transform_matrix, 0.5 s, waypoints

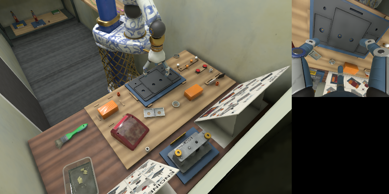R 377 -262 916, 0 0 -100, 52 86 0, 111, tips 0 -66 147, 54 31 147, -54 31 147. Base. Camera 710 -883 1574, -34 52 -79, 85 52 -2
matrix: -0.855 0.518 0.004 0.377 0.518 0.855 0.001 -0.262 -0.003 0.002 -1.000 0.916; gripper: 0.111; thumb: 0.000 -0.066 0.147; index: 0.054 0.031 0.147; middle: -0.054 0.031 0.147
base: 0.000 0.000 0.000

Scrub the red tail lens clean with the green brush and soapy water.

matrix: -0.332 0.943 -0.008 0.347 0.943 0.332 0.005 -0.320 0.008 -0.006 -1.000 0.952; gripper: 0.074; thumb: 0.000 -0.051 0.147; index: 0.035 0.020 0.147; middle: -0.035 0.020 0.147
